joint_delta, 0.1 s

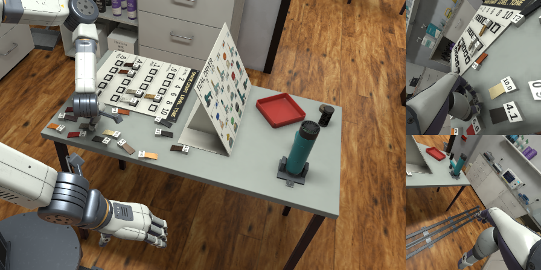R joints -4 141 -35 125 -28 1 158, 418 -451 1087, 0 0 -100, 100 0 0, 96, tips 15 -12 123, 21 106 124, 4 106 125, -13 107 122, -28 104 102. L joints 71 23 -117 109 60 -105 157, 363 163 823, -23 11 -97, -42 -91 0, 11, tips 15 -29 124, 15 -65 125, 6 -44 71, -10 -40 63, -21 -39 56. Torso joints 770. Base. Camera 388 -856 1827, 25 64 -72, 96 -27 9

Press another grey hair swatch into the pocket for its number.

L522504501518519494503489t501486496i501514496m500500497r500500497l500499499
